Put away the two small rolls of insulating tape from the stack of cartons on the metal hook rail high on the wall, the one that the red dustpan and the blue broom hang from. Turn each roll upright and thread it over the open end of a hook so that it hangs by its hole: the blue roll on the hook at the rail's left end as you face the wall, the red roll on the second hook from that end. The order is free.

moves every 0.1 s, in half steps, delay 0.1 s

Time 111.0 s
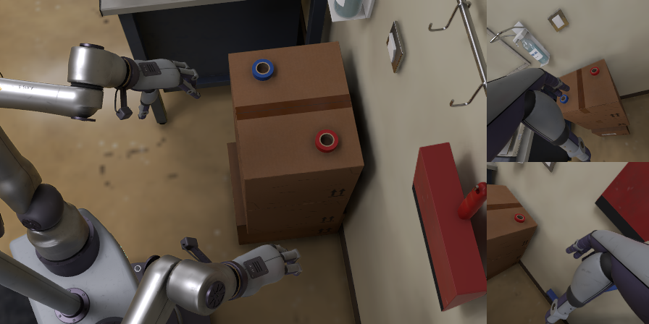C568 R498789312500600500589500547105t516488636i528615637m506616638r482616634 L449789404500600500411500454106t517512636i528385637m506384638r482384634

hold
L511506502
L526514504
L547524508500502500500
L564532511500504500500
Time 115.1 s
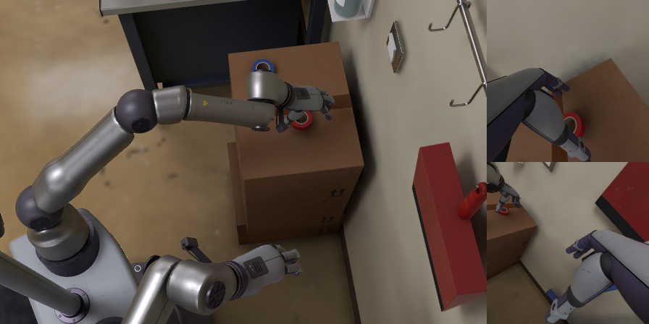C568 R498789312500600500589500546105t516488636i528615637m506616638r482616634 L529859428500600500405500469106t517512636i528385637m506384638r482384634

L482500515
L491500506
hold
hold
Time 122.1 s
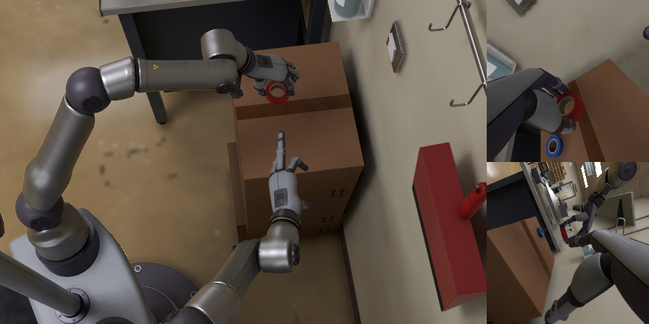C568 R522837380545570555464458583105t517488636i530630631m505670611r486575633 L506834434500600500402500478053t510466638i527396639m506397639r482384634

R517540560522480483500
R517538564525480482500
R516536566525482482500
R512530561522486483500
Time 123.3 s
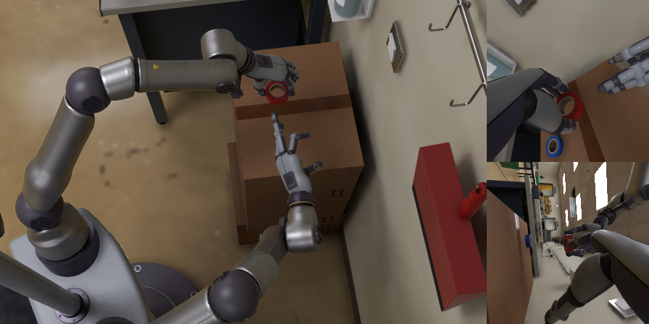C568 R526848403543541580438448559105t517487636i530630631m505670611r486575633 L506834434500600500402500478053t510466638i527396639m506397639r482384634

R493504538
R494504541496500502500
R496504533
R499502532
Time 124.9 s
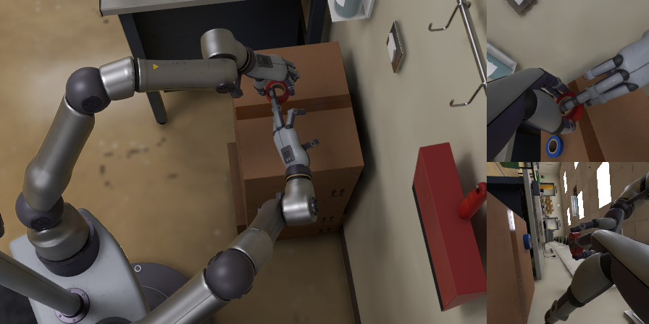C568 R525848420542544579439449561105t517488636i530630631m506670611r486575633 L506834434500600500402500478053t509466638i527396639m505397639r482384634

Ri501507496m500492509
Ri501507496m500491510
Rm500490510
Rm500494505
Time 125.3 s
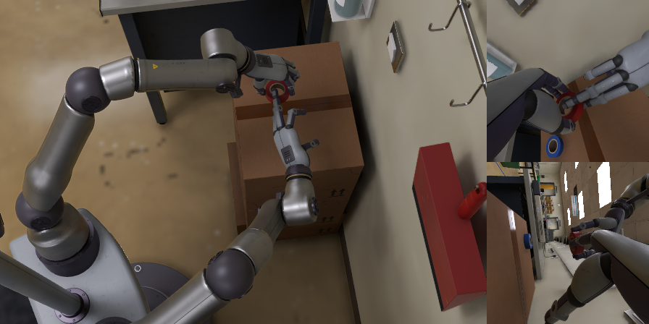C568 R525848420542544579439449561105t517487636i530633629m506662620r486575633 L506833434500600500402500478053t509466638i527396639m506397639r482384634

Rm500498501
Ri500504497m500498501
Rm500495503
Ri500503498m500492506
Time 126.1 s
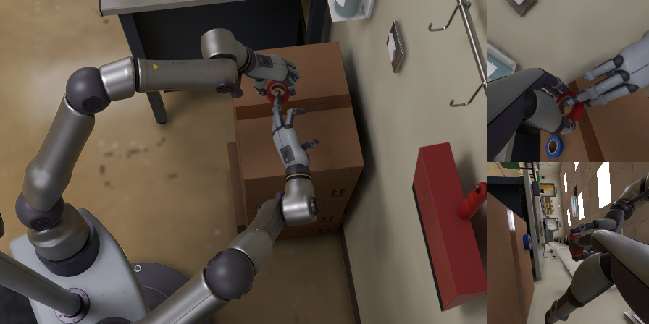C568 R524848420542544580439449560105t517488636i530627632m505652627r486575633 L507834434500600500402500478053t510465638i527395639m506396639r482384634

R503502499499502502500i500502499m500486508 Lt505496498i500503501m500492500r499488496
R506504499i501507497m500488506 Lt510518499i501486496m500483498r499487496
Ri501510495m500490505 Lt514517499i502483495m500483498
Ri502515491m500493503 Lt513521498i502484494m500483496
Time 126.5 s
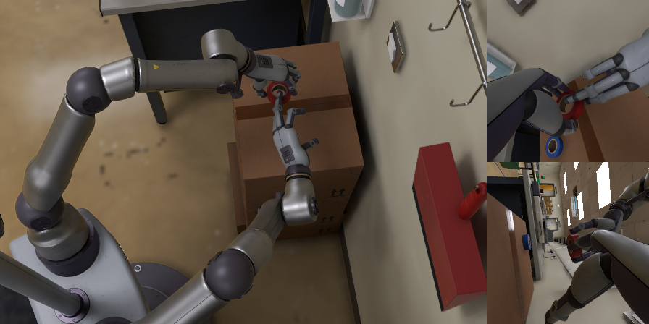C568 R525848420542544580439449560105t517488636i529623634m505646631r486575633 L507834434500600500402500478068t517471638i528387637m505385638r481373631

Ri502514492m500494502 Lt499511499i501487494m500489498
Rm500495502 Lt493500500
Ri502514491m500492504 Lt492493500i500496498m500496500
Rm500487507 Lt496491501i500499500
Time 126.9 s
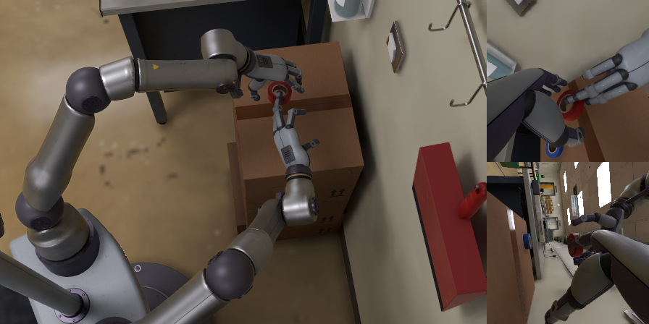C568 R525848420542544579439449561105t517488636i530629631m505651627r486575633 L506834434500600500402500478095t518482637i530371631m505371635r481371630

Ri501509495m500484509 Lt499494500i500501501
Ri500504498m500484509 Lt499496500
Ri500500501m500484509
Ri500503499m500483509 Lt500499500
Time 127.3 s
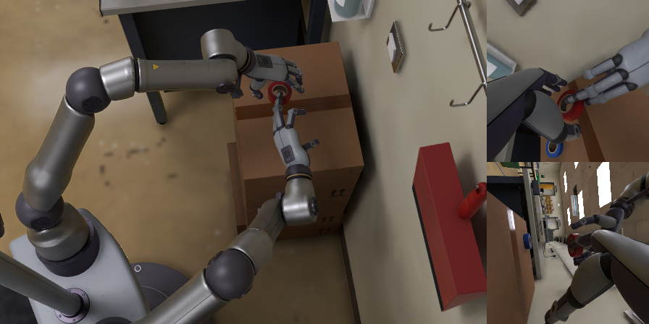C568 R525848420542544579439449561105t516487636i529625633m505647629r486575633 L506834434500600500402500478088t516476637i530372631m505370635r481371630

Rm500484508
Ri501514492m500485507
Ri502514493m500487506
R499498497m500488506 L499500502
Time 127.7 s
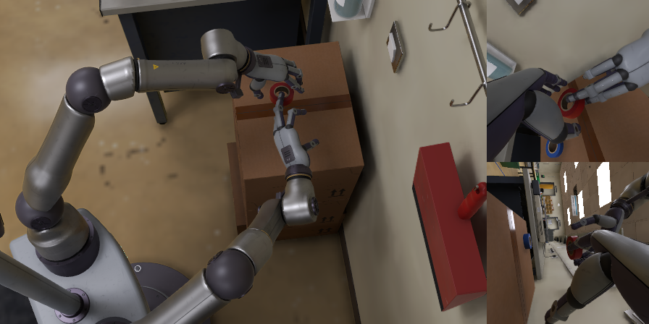C568 R525848420542544579439449561105t517488636i529623634m506644631r486575633 L506834434500600500402500478088t517475637i530372631m506370635r481371630

R499494483499502502500i502514493m500489506 L499496516
R500488465498502503500 L497492536
R501478444492504505500i502514492m500489506 L495492558
R501466430486504503500m500488506 L491492576500498500500
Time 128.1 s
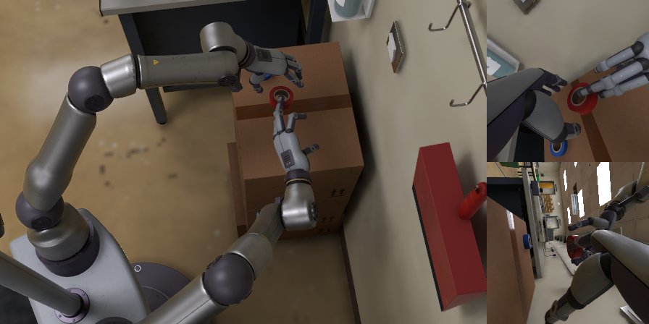C568 R525846412543547577442449563105t517488636i529624633m506646630r486575633 L506832441500600500402500478088t517475637i530372631m506370635r481371630

R499448422481506500500m500487506 L486500592
R498436419477508500500i502514492m500487506 L481512599500498500500
R497426421474510496500 L476532596500496500500
R497422425474512493500m500485507 L473550586
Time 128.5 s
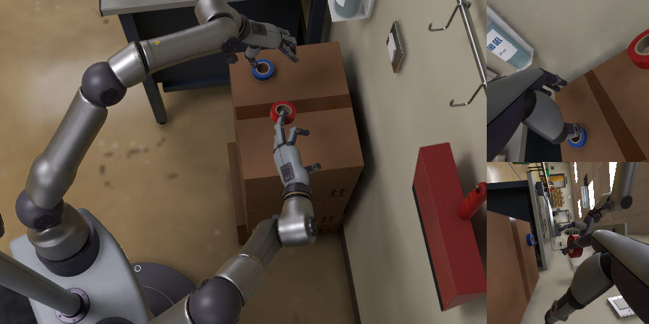C568 R525835397546557568445459572105t517488636i530626633m506647629r486575633 L503834459500600499403500477088t517475637i530372631m505370635r481371630

R494420433476514490500i502514492m500484508 L471568569503496499500
R495416436475518487500 L472580553503496499500
R493414439477520484500 L478578531500496500500
R495416443480524483500 L485570517
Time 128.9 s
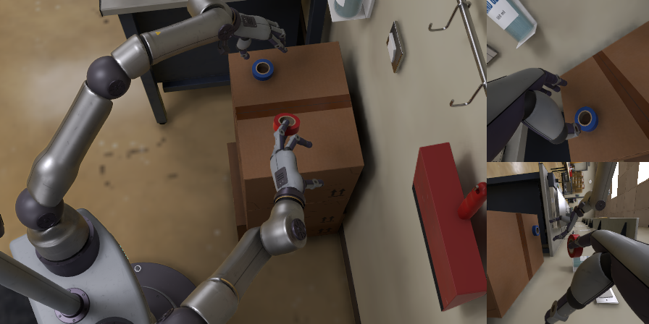C568 R524815380561563548452481586105t517487636i530626632m506647629r486575633 L497851473500600500404500474088t517475637i530372631m505370635r481371630

R495416447483526482500 L493550507
R493418454485528482500 L498534503
R495428459492526483500m500485508 L500514500503498499500
R496434465494524482500
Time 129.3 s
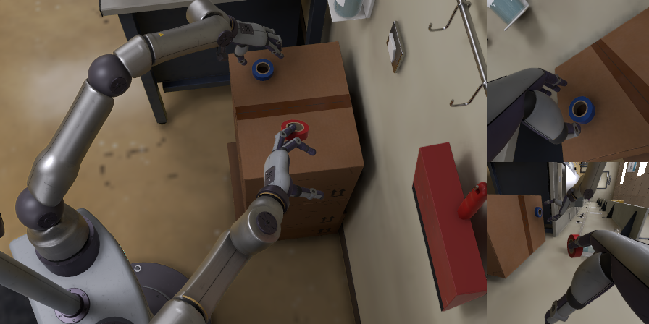C568 R524800370575559530467495594105t517487636i530626632m505647629r486575633 L496859474500600500404500473088t517475637i530372631m506370635r481371630

R498436466497526482500
R498432468500528481500m500484508
R498426466504530479500
R499428467506530478500m500483508
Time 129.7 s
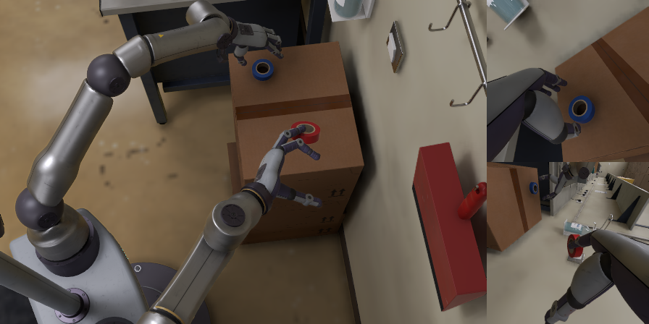C568 R524783361588546510489500599105t517487636i530627632m506648629r486575633 L496859474500600501404500473088t517475637i530372631m506370635r481371630

R499426467509530477500
R499430471511528479500
R502432471513526480500m500484508
R503432472515526479500m500485508
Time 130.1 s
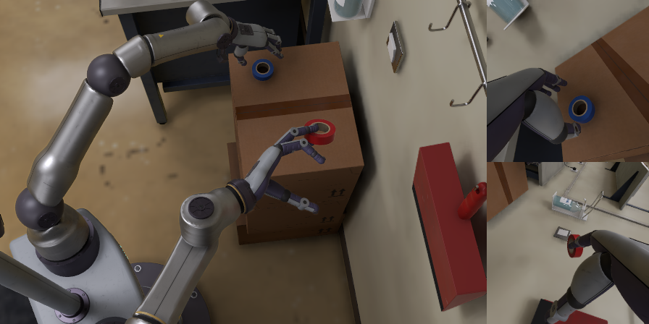C568 R524767353595532493510492599105t517487636i530626632m506647629r486575633 L496859474500600501404500473088t517475637i530372631m506370635r481371630

R502434473516524477500
R503434476519524477500
R505434477521524478500
R506434478521522478500
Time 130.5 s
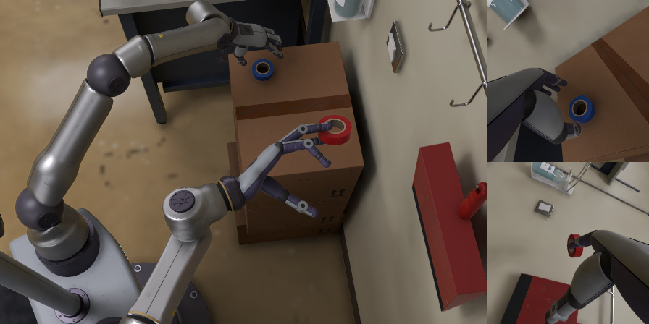C568 R525753348596519481523478595105t517487636i530627632m505648629r486575633 L496859474500600501404500473088t517475637i530372631m505370635r481371630

R509434477521522478500i502514491m500484508
R510434480523520479500
R510436483523518479500
R513434482523518479500
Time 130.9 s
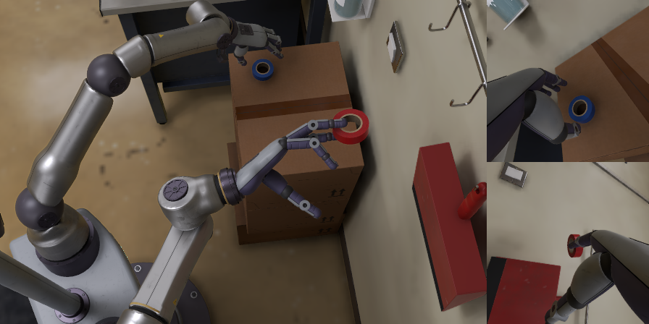C568 R527737342594507467533456583105t517487636i530627632m505648628r486575633 L496859474500600501404500473088t517475637i530372631m506370635r481371630

R517436484524520480500
R520436487527520479500
R521442492524516480500
R522454495519514484500
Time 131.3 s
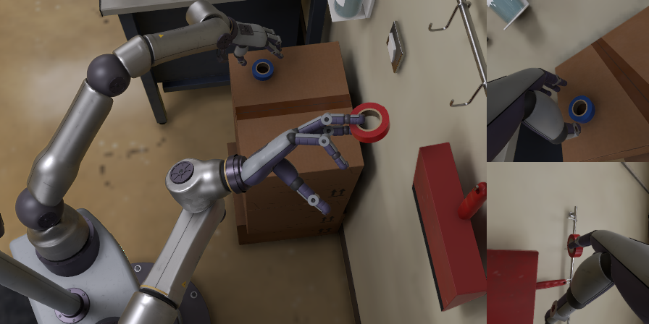C568 R531724339590502456536438570105t517487636i530627632m505648628r486575633 L496859474500600501404500473088t517475637i530372631m506370635r481371630

R522466499515512488500
R518478502511508490500
R509488501506504494500
R504496500
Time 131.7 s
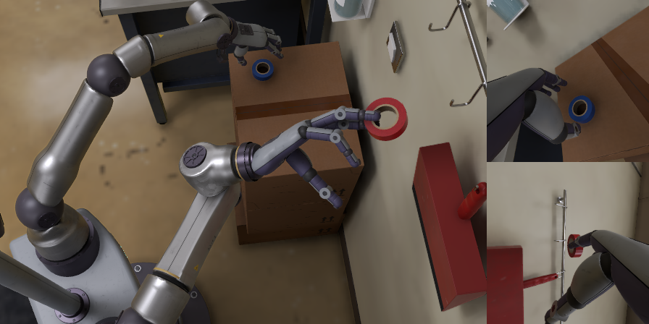C568 R535717339586500449535428560105t517487636i530627632m506648628r486575633 L496859474500600501404500473088t517475637i530372631m506370635r481371630

hold
hold
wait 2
L501504491
L501510484
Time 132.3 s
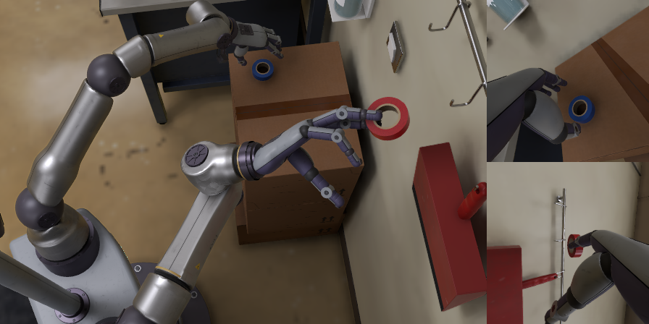C568 R535717339586500449535428560105t517487636i530627632m505648628r486575633 L496859474500600501404500473088t517475637i530372631m505370635r481371630

L501526487
L501542494
L501546498
L501538498
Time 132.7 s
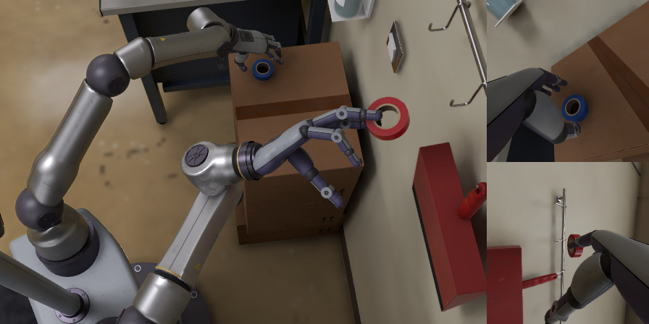C568 R535717339586500449535428560105t517487636i530627632m505648628r486575633 L496865472500600501404500473088t517475637i530372631m506370635r481371630

L500526500
L500516500
hold
hold
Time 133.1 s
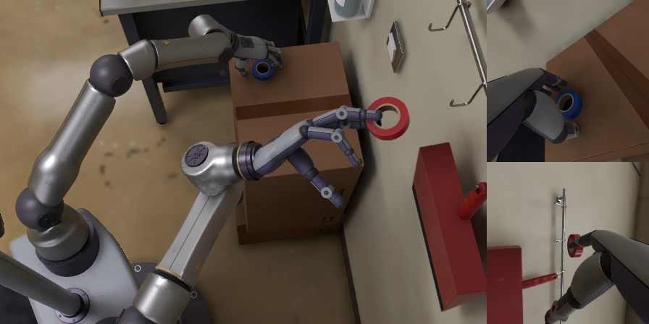C568 R535717339586500449535428560105t517487636i530627632m506648628r486575633 L496870472500600501404500473088t517475637i530372631m506370635r481371630

hold
Lt500484500i498514506m500515503
Lt501478497i499513505m500517504
Lt501477497i498516506m500518504
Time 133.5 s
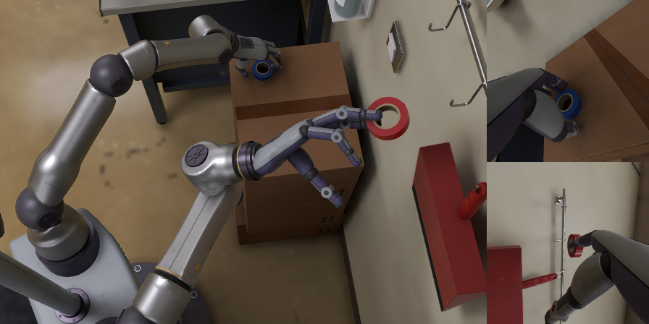C568 R535717339586500449535428560105t517487636i530627632m505648628r486575633 L496870472500600501404500473066t517464637i529382636m506381638r481371630

Lt502482496i499511503m500518502
Lt503482495i498516503m500518501
Lt504473491i498517504m500518501
Lt503470488i499514503m500518500
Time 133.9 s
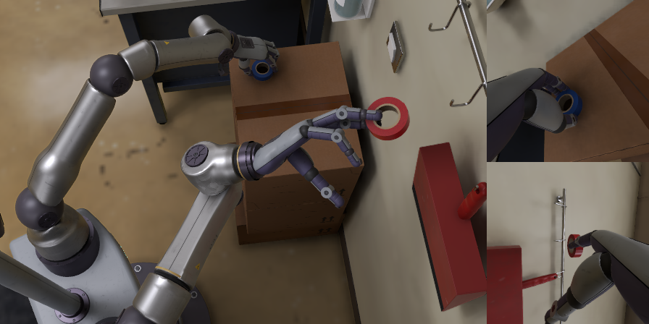C568 R535717339586500449535428560105t517487636i530627632m506648628r486575633 L496870472500600501404500473053t518459638i528389638m505389640r481371630

Lt502469487
Lt500470487
Lt498470487m500518501
L499502502
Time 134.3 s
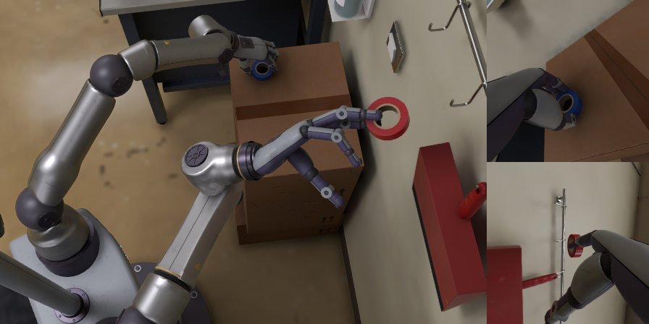C568 R535717339586500449535428560105t517487636i530627632m506648628r486575633 L496870472500600501404500473053t517458638i528388638m505388639r481371630

L499502502
R502498501 L500498500
R512494503 L501484498
R523488505501500498500 L499464497
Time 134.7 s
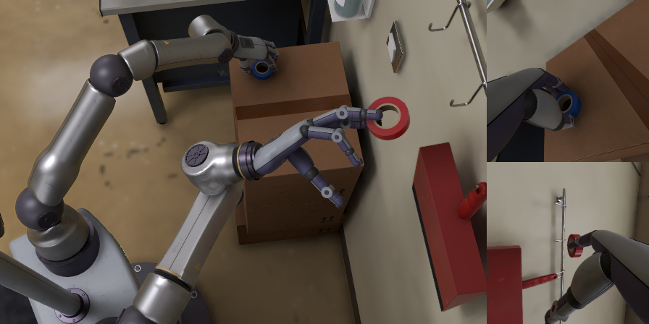C568 R535717339586500449535428560105t517487636i530627632m505648628r486575633 L496870472500600500404500473053t513457637i528389638m505387640r481371630

R534484507 L502438489500502500500
R537482509499500497500 L503420480
R539482510500500496500 L504412463500504500500
R539480510500500496500 L505410447
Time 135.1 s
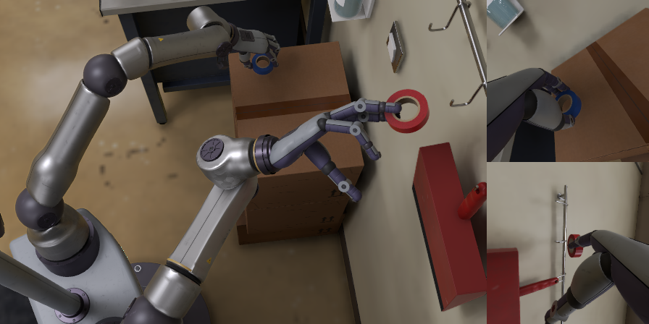C568 R544713341586498449534427559105t517488636i530627632m506648628r486575633 L496854467500600501403500474053t512457637i528389638m505387640r481371630

R535484508 L509418433497504501500
R529486506499500497500 L508426425497504501500
R525488506 L507442427500504500500
R522492502 L507460439500504500500
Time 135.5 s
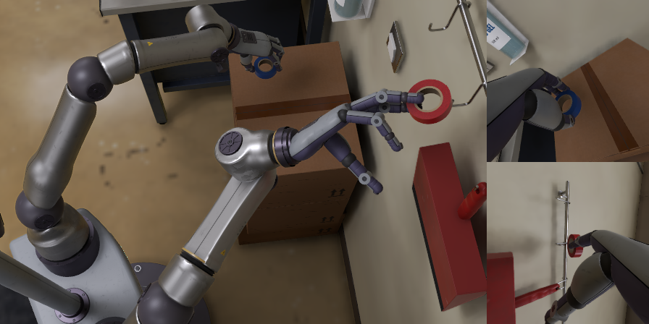C568 R550710342586497449533427559105t517488636i530627632m506648628r486575633 L498839454500600500403500476053t512457637i528389638m505387640r481371630

R521496504 L507476455
R520498503 L503486469
R514502504 L499492486
R509504501
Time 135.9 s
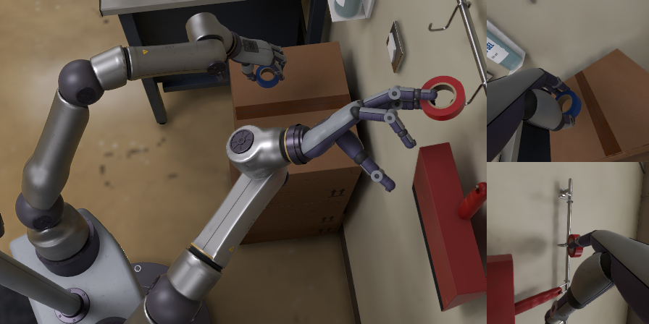C568 R554709343586497449533427560105t517488636i530627632m506648628r486575633 L498834445500600500403500478053t512457637i528389638m506387640r481371630

R504508500
R503512499
R503514499
R503514499
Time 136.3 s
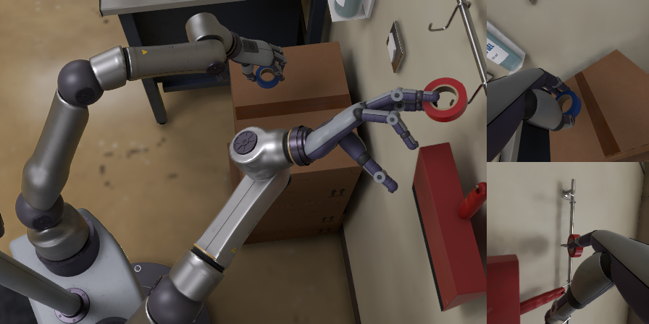C568 R555711343586497449533427560105t517488636i530627632m506648628r486575633 L498834445500600500402500478053t512457637i528389638m505387640r481371630

R503512502
R503510502
R502508501
R500506500
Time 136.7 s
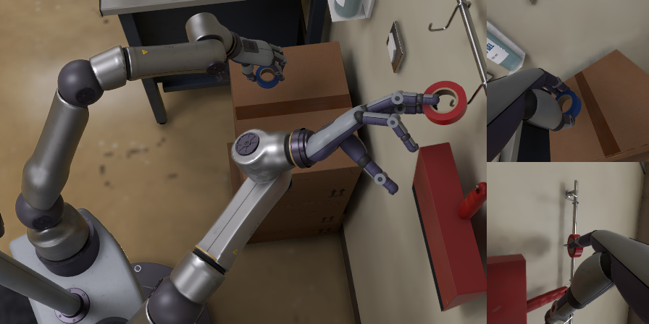C568 R556714343586497449533427560105t517488636i530627632m506648628r486575633 L498834445500600500402500478053t512457637i528389638m506387640r481371630

hold
R500500500
hold
hold
Rm500502499
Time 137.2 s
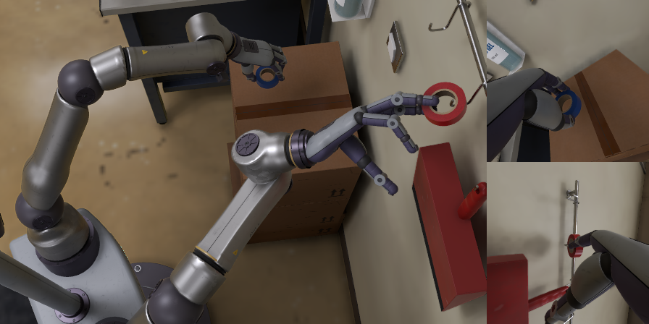C568 R556714343586497449533427560105t517488636i530627632m505648628r486575633 L498834445500600500402500478053t512457637i528389638m506387640r481371630

Ri501513492m500514490
Ri501513492m500515488
Ri501509494m500514487
Ri500501500m500513486
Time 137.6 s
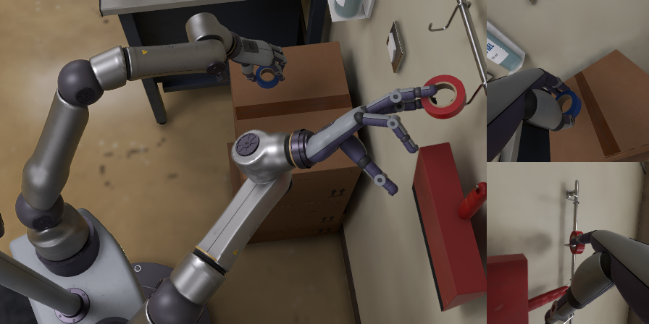C568 R556714343586497449533427559105t517487636i531638625m506663617r486575633 L498834445500600500402500478053t512457637i528389638m506387640r481371630

Ri499496503m500509490
Rm500503498
Rm500497504
Rm500495506
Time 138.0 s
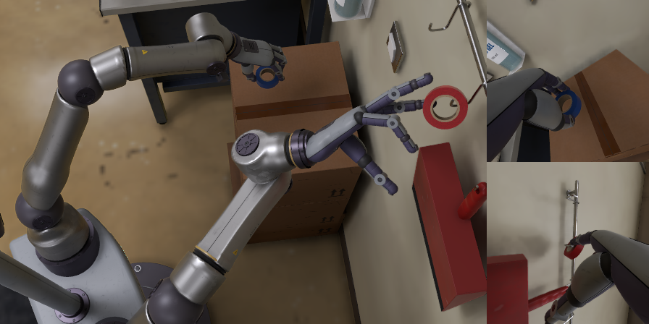C568 R556714343586497449533427560105t517488636i531635627m505672609r486575633 L498834445500600500402500478053t512457637i528389638m506387640r481371630

hold
Rm500498502
hold
hold
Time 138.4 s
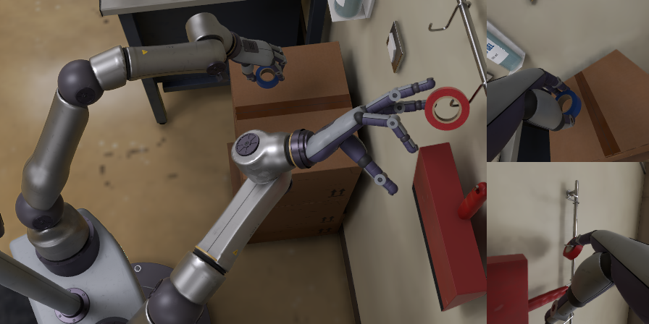C568 R556714343586497449533427560105t517488636i531635627m506668613r486575633 L498834445500600500402500478053t512457637i528389638m506387640r481371630

hold
R503504499
R504510500
R504514500
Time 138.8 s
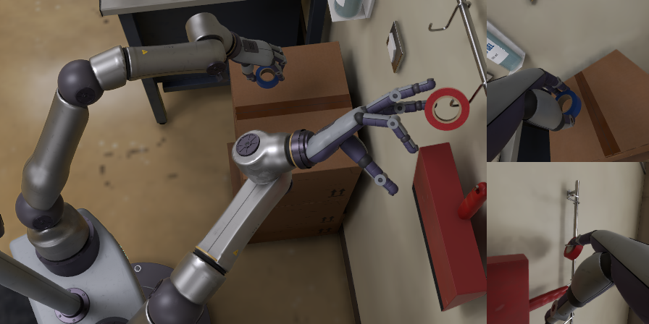C568 R556715343586497449533427560105t517488636i531635627m506668613r486575633 L498834445500600500402500478053t512457637i528389638m506387640r481371630

R507518500
R507522497
R505524491501502503500
R503526483
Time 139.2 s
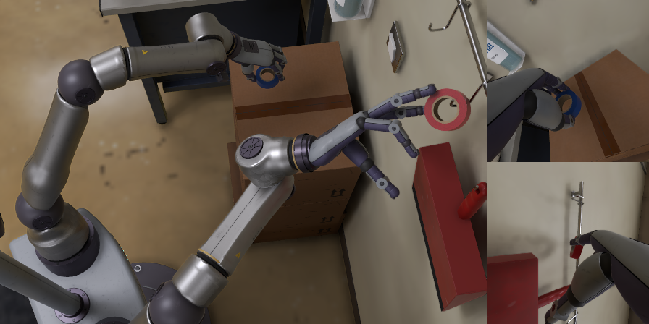C568 R557719343586497449533427560105t517488636i531635627m506668613r486575633 L498834445500600500402500478053t512457637i528389638m505387640r481371630

R504528479
R505528477
R505528480
R509526485499500502500
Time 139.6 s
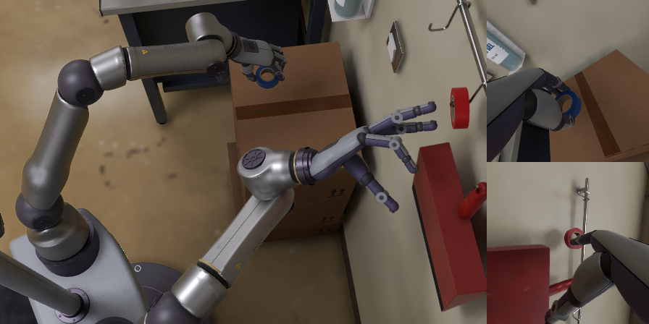C568 R558725338586498448534427559105t517488636i531635627m505668613r486575633 L498834445500600500402500478053t512457637i528389638m506387640r481371630

R511524490m500501500
R501520494
R488518497
R475516499498498503500
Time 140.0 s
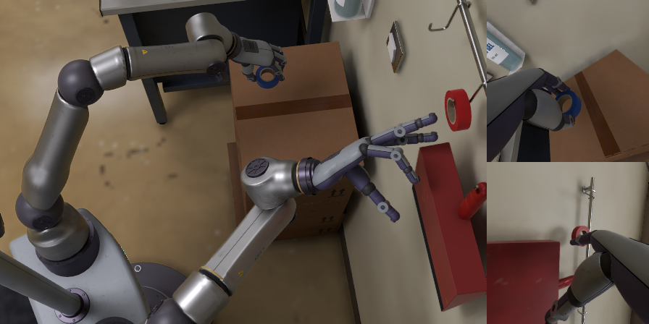C568 R559730336586498448534427560105t517488636i531635627m505669613r486575633 L498834445500600500402500478053t512457637i528389638m506387640r481371630

R468518499493496507500m500501498
R459526498488492512500 L500500500
R454536502483486516500
R448544508480484521500
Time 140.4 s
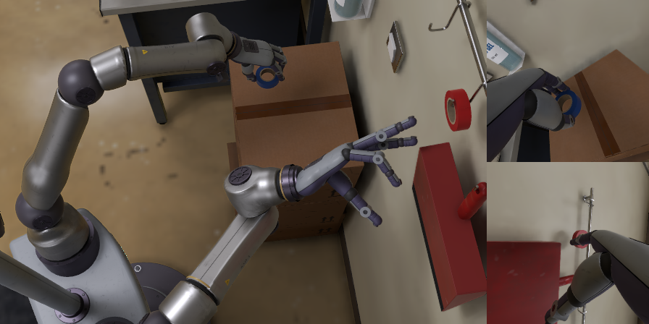C568 R552735336588500453535434566105t517488636i531635627m505670611r486575633 L498834445500600500402500478053t512457637i528389638m506387640r481371630

R452550513479484522500
R459552517478482524500
R462554519478482524500
R468554522478482524500
